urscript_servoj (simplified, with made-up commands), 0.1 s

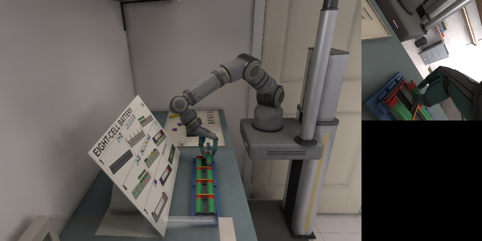R joints -49 44 -19 72 43 94 -161, 355 335 919, 0 26 -97, -100 2 0, 6, tips 11 25 105, 13 50 106, 6 38 55. Torso joints 511. Base. Camera 373 1068 1389, 10 -91 -41, -100 -8 -6
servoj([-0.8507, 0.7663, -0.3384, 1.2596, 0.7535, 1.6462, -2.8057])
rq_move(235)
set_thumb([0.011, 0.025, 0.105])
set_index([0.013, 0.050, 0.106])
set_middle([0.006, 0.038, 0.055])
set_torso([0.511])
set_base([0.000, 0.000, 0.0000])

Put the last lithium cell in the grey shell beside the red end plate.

servoj([-0.8497, 0.7716, -0.3377, 1.2580, 0.7547, 1.6428, -2.8070])
rq_move(255)
set_thumb([0.012, 0.033, 0.103])
set_index([0.014, 0.042, 0.103])
set_middle([0.006, 0.038, 0.054])
